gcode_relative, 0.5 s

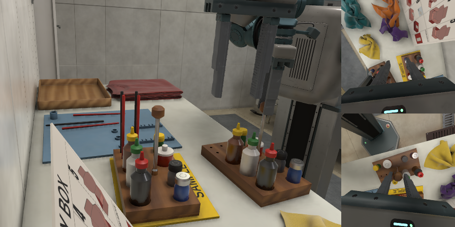R 373 94 200, 0 -1 -100, 65 76 -1, 41. L 651 203 308, 1 0 -100, 86 -50 0, 57. Base. Camera 1044 499 429, -61 -72 -34, -77 63 7

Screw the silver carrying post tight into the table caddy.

T1 G91 G1 X-0.3 Y-0.6 Z1.5 A0.2 B0.0 C36.8 S40.7
T2 G91 G1 X0.1 Y-0.2 Z0.0
